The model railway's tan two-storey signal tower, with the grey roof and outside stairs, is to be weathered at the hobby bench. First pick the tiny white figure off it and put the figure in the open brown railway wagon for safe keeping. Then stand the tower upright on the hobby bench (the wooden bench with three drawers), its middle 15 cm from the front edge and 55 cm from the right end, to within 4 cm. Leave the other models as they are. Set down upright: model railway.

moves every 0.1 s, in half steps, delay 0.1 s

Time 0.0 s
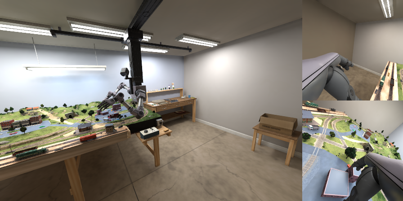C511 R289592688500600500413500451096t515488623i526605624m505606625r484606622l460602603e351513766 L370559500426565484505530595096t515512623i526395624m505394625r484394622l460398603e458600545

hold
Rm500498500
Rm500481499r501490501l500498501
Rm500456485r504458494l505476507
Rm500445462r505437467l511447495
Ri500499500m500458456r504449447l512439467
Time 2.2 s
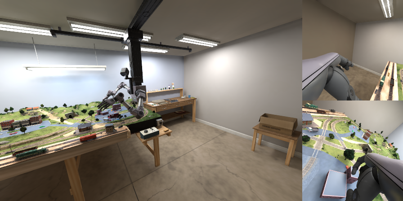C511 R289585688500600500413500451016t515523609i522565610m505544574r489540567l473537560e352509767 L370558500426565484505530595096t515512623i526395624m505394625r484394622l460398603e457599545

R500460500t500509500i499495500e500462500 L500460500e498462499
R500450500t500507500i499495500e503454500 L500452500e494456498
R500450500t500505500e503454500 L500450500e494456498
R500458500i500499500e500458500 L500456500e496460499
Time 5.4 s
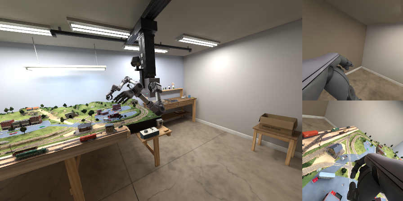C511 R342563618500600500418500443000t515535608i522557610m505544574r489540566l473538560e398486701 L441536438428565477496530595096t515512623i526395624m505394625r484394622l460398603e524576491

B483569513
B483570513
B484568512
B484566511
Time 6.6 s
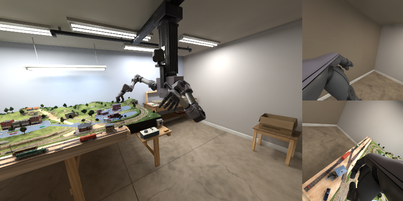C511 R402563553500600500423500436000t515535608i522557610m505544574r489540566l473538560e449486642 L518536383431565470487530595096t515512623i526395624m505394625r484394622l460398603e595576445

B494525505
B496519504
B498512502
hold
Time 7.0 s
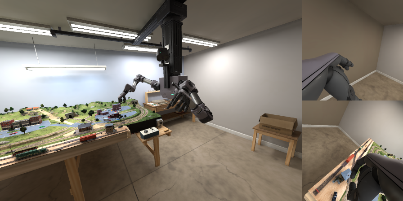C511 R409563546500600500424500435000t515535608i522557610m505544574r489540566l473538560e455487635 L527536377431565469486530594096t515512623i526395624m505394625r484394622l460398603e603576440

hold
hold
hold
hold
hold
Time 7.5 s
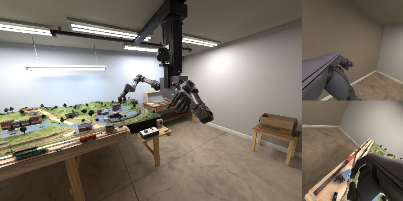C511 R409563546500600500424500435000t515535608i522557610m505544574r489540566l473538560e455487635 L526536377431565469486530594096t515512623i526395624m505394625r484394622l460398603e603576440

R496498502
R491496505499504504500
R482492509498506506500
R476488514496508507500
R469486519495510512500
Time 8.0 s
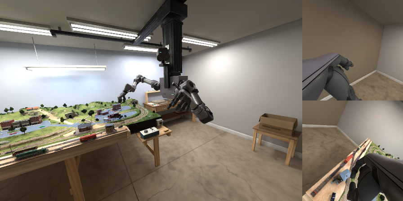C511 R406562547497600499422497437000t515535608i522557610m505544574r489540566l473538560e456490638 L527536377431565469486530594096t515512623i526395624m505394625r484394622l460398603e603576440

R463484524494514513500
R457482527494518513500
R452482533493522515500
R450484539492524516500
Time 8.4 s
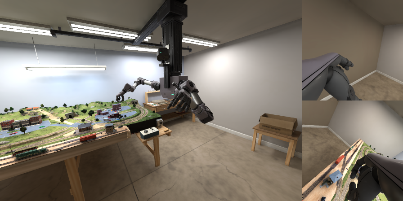C511 R397558553487599495416487447000t515535608i522557610m505544574r489540566l473538560e457503644 L527536377431565469486530594096t515512623i526395624m505394625r484394622l460398603e603576440

R452486543490526515500
R452488546490530515500
R454492550489536514500
R457496553490538512500
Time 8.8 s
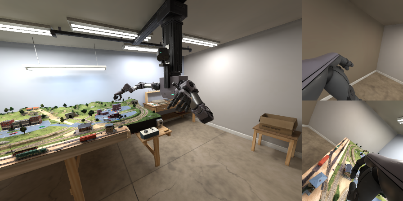C511 R385555562475596492409473467000t515535608i522557610m505544574r489540566l473538560e459525648 L527536377431565469486530594096t515512623i526395624m505394625r484394622l460398603e603576440

R462506552488540511500e507608485
R469512550486544507500e509618471
R479522545486544504500
R487530538487544500500
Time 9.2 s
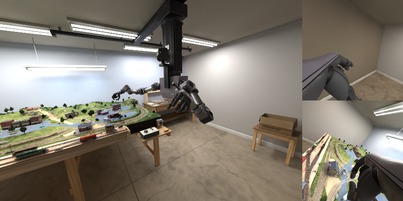C511 R377556573466594491406466500000t515535608i522557610m505544574r489540566l473538560e460549642 L527536377431565469486530594096t515512623i526395624m505394625r484394622l460398603e603576440

R497538529485544496500
R501546514479548493500
R501560498471550491500
R498572480462550492500
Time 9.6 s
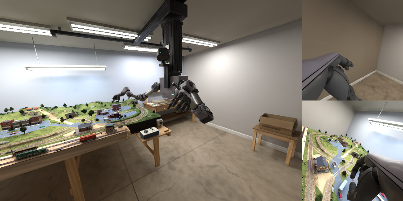C511 R376565577467594489411473537000t515535608i522557610m505544574r489540566l473538560e462571625 L527536377431565469486530594096t515512623i526395624m505394625r484394622l460398603e603576440

R500578469461550494500
R503582456460550495500
R504584444460550495500
R506582435461546497500
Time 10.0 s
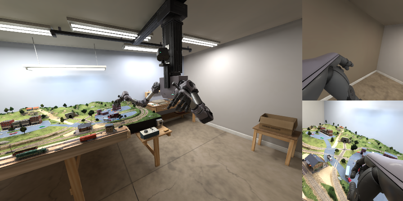C511 R377582569464589473431494572000t515535608i522557610m505544574r489540566l473538560e468586602 L527536377431565469486530594096t515512623i526395624m505394625r484394622l460398603e603576440

R512574432464542499500
R517566432469538500500
R520558431474534500500
R523550431477530499500
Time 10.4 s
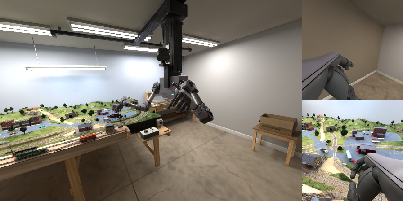C511 R379598553455581463457516589000t515535608i522557610m505544574r489540566l473538560e476593582 L527536377431565469486530594096t515512623i526395624m505394625r484394622l460398603e603576440

R524540437480526499500
R524534442484522500500
R522528448487518500500
R520520457490512500500
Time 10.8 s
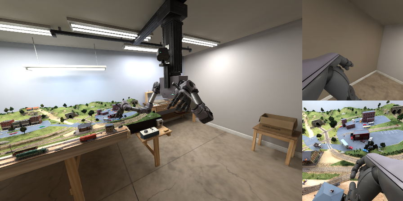C511 R384606540448576461474529592000t515535608i522557610m505544574r489540566l473538560e483594569 L527536377431565469486530594096t515512623i526395624m505394625r484394622l460398603e603576440

R514514467493510499500
R511510478494506501500
R506504489497502500500
hold
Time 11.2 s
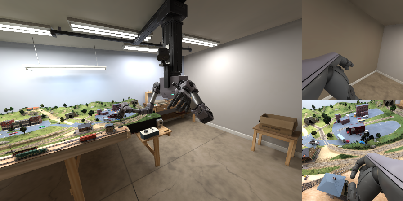C511 R387609533445574461480534592000t515535608i522557610m505544574r489540566l473538560e485594564 L527536377431565469486530594096t515512623i526395624m505394625r484394622l460398603e603576440

hold
hold
R493512502
R487526503
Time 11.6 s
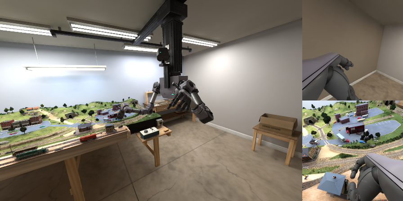C511 R387610533445574461480534592000t515535608i522557610m505544574r489540566l473538560e485594564 L527536377431565469486530594096t515512623i526395624m505394625r484394622l460398603e603576440

R483536504
R481540505
R479542506
R479542506
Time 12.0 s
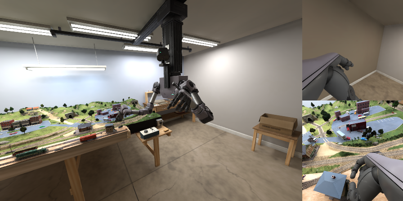C511 R382618534445574461480534592000t515535608i522557610m505544574r489540566l473538560e484594566 L527536377431565469486530594096t515512623i526395624m505394625r484394622l460398603e603576440

R485534503
R487524500
R486518499
R487512497
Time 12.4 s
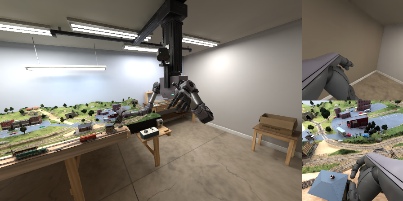C511 R379624534445574461480534592000t515535608i522557610m505544574r489540566l473538560e482593566 L527536377431565469486530594096t515512623i526395624m505394625r484394622l460398603e603576440

R490508497
R493504499
R497502500
hold
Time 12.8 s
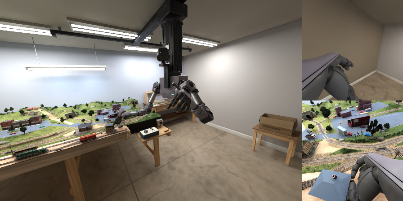C511 R377626534445574461480534592000t515535608i522557610m505544574r489540566l473538560e481592566 L527536377431565469486530594096t515512623i526395624m505394625r484394622l460398603e603576440

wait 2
Rt500504500i499496500
Rt500505500i499495500
Ri499495500
Rt500504500i499495499
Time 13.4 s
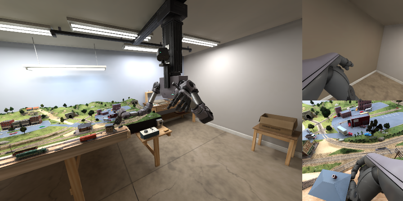C511 R377626534445574461480534592000t515539608i521554610m505544574r489540566l473538560e481592566 L527536377431565469486530594096t515512623i526395624m505394625r484394622l460398603e603576440

Rt501500500i500499499
Rt501501499i500498498m500500498r500500499l500500499
Rm500500497r500500498l500500498
Rt500502498i500498499r500500497
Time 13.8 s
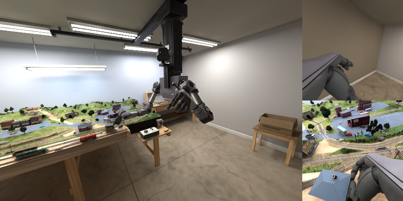C511 R377626534445574461480534592000t516538609i521552609m505544573r489540565l473538559e481592566 L527536377431565469486530594096t515512623i526395624m505394625r484394622l460398603e603576440

Rm500500498l500500498
R500498500499502502500
R500498500497506503500
R500498500499508504500
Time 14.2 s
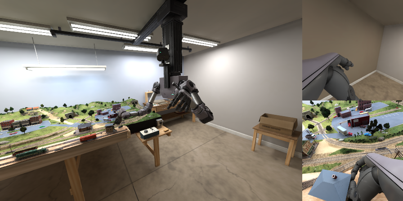C511 R377625534444573461481534592000t515538608i521553610m505544571r489540563l473538557e481593566 L527536377431565469486530594096t515512623i526395624m505394625r484394622l460398603e603576440

R501498498501508506500
R501500498499506504500
R500500497499506504500
R500500497
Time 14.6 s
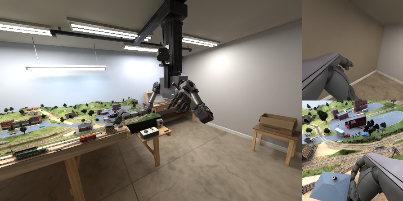C511 R377625534440571464485534593000t515538608i521553610m505544571r489540563l473538557e482593564 L527536377431565469486530594096t515512623i526395624m505394625r484394622l460398603e603576440

R501500496499502502500
R501500496
R501500493
R502500491
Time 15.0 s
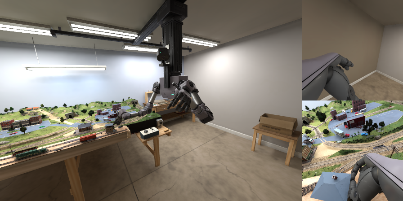C511 R377625533438570464486535593000t515538608i521553610m505544571r489540563l473538557e482592563 L527536377431565469486530594096t515512623i526395624m505394625r484394622l460398603e603576440

R502500491
R501500493
hold
hold
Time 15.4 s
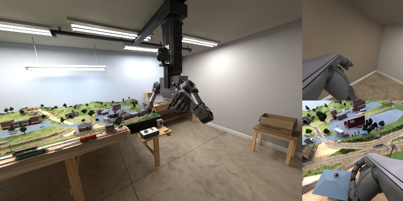C511 R378625531438570464486535593000t515538608i521553610m505544571r489540563l473538557e482592562 L527536377431565469486530594096t515512623i526395624m505394625r484394622l460398603e603576440

hold
R502500494
R505500488
R508498484
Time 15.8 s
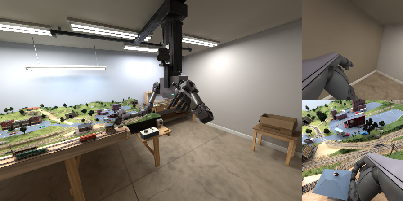C511 R378625530438570464486535593000t515538608i521553610m505544571r489540563l473538557e482592561 L527536377431565469486530594096t515512623i526395624m505394625r484394622l460398603e603576440

R510496485
R517492488
R524484493
R525462498
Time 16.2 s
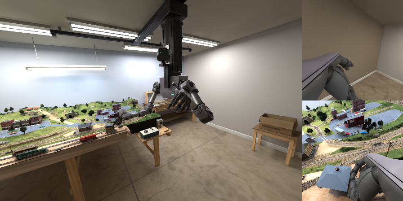C511 R382623527439570464486535593000t515538608i521553610m505544571r489540563l473538557e485593560 L527536377431565469486530594096t515512623i526395624m505394625r484394622l460398603e603576440

R522438502
R517428504502492501500
R513434503503484503500
R503462500505476504500
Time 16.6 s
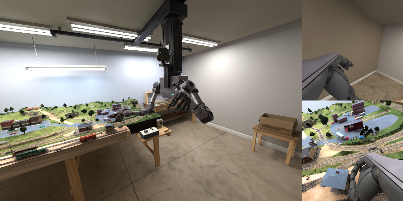C511 R386609528440570461480534592000t515538608i521553610m505544571r489540563l473538557e487594560 L527536377431565469486530594096t515512623i526395624m505394625r484394622l460398603e603576440

R495484496505468504500
R493494496505466504500
R493496496505466504500
R491498495503464505500
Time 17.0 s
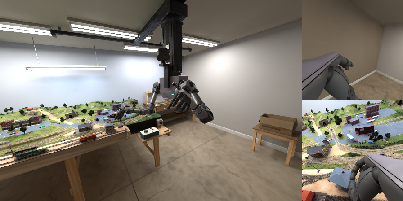C511 R385607527448570452460530587000t515538608i521553610m505544571r489540563l473538557e487595565 L527536377431565469486530594096t515512623i526395624m505394625r484394622l460398603e603576440

R491498495505466507500
R494498495506466505500
R494496495505466504500
R493496496503466505500
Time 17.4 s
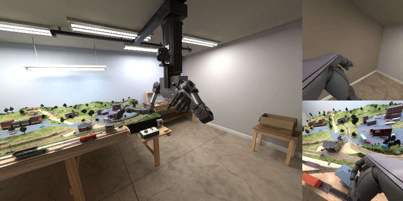C511 R384606525459571442437525574000t515538608i521553610m505544571r489540563l473538557e486597572 L527536377431565469486530594096t515512623i526395624m505394625r484394622l460398603e603576440

R491496495503466505500
R491496495505466504500
R489496494505464504500
R491496495505466504500
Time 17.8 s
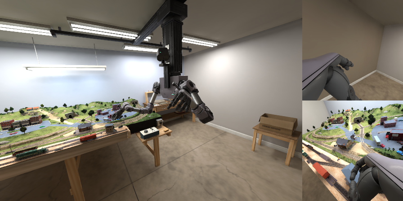C511 R383605524473572436419520556000t515538608i521553610m505544571r489540563l473538557e483596579 L527536377431565469486530594096t515512623i526395624m505394625r484394622l460398603e603576440

R491496495505466504500
R492496494503466505500
R489496494503466505500
R491496495505466504500
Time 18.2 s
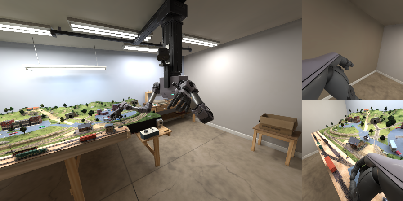C511 R381605522488573433407515533000t515539608i521553610m505544571r489540563l473538557e478594585 L527536377431565469486530594096t515512623i526395624m505394625r484394622l460398603e603576440

R491494492505466504500
R491496492505466504500
R492498494505466504500
R492496494503470505500
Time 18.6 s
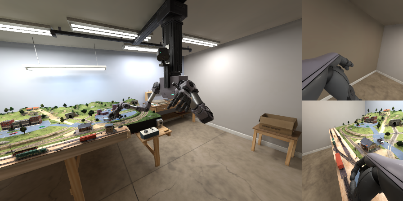C511 R380604520505576435401511505000t515539608i521553610m505544571r489540563l473538557e471590588 L527536377431565469486530594096t515512623i526395624m505394625r484394622l460398603e603576440

R494496495503474505500
R494498498503482503500
R496498499502490501500
R500500500500496500500
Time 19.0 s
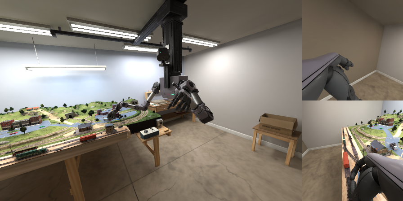C511 R379604520512577438401508491000t515539608i521553610m505544571r489540563l473538557e468588589 L526536377431565469486530594096t515512623i526395624m505394625r484394622l460398603e603576440

hold
R500500500
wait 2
B503498500
B508495501
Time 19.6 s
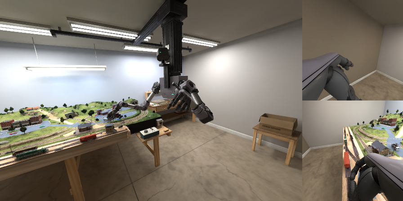C511 R379604520513577438401509491000t515539608i521553610m505544571r489540563l473538557e467587589 L526536377431565469486530594096t515512623i526395624m505394625r484394622l460398603e603576440

B514492501
B519488502
B524485503
B529482503
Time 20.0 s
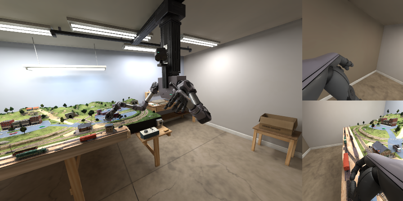C511 R371604517513577438401509490000t515539608i521553610m505544571r489540563l473538557e458588587 L520536376431565469486530594096t515512623i526395624m505394625r484394622l460398603e594576438

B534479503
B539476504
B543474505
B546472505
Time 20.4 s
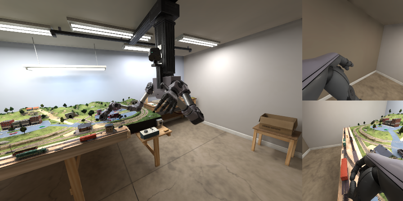C511 R353604512513577438401509489000t515539608i521553610m505544571r489540563l473538557e438587582 L503536373431565468484530594096t515512623i526395624m505394625r484394622l460398603e577576436

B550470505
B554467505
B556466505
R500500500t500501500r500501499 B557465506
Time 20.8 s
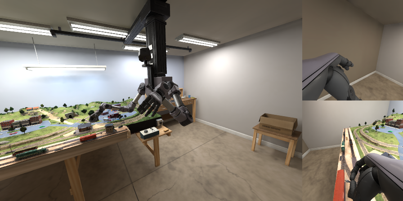C511 R328604505514577438401509488000t515540607i521551609m505544571r489540563l473538557e411587576 L480536367432565467483530594096t515512623i526395624m505394625r484394622l460398603e551576431

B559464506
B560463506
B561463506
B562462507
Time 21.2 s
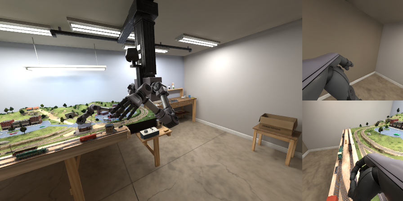C511 R295604494516577439401509486000t515540608i521551609m505544571r489541562l473538557e380588568 L450536360433565465481530594096t515512623i526395624m505394625r484394622l460398603e523576426

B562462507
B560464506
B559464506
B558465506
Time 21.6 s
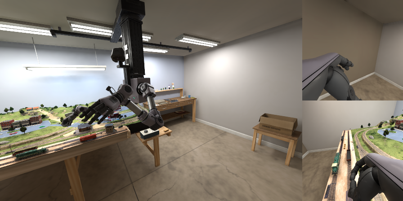C511 R269604485517577439402509484000t515540608i521551609m505544571r489541562l473538557e349588559 L426536353433565464479530593096t515512623i526395624m505394625r484394622l460398603e495576420

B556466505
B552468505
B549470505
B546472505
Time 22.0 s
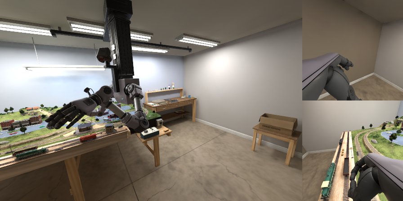C511 R239604474518577439402509482000t515540608i521551609m505544571r489541562l473538557e321587551 L399536346434565463478530593096t515512623i526395624m505394625r484394622l460398603e470576414

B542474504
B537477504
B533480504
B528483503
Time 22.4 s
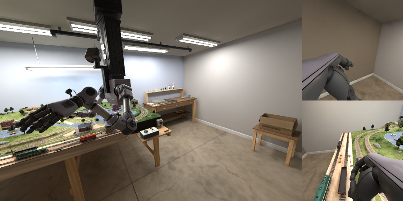C511 R220603467519577439402509481000t515540608i521551609m505544571r489541562l473538557e302587545 L382536340434565462476530592096t515512623i526395624m505394625r484394622l460398603e452576410

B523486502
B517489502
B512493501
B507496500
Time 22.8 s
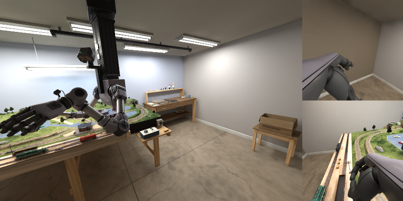C511 R212603464519577439402509480000t515540608i521551609m505544571r489541562l473538557e293587542 L374536338435565462476530592096t515512623i526395624m505394625r484394622l460398603e443576408

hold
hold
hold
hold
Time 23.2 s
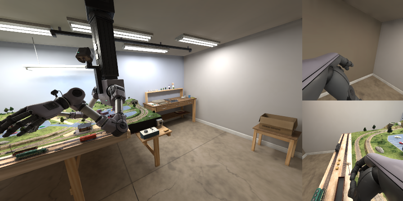C511 R211604463519577439402509480000t515540608i521551609m505544571r489541562l473538557e292587542 L373536338435565462476530592096t515512623i526395624m505394625r484394622l460398603e443576408

hold
B497501500
B490503500
B482505500
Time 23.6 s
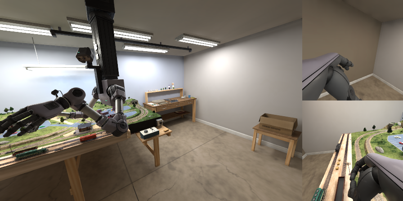C511 R212603464519577439402509480000t515540608i521551609m505544571r489541562l473538557e294587543 L374536338434565462476530592096t515512623i526395624m505394625r484394622l460398603e444576409

B475508500
B467510500
B461512501
B454514501
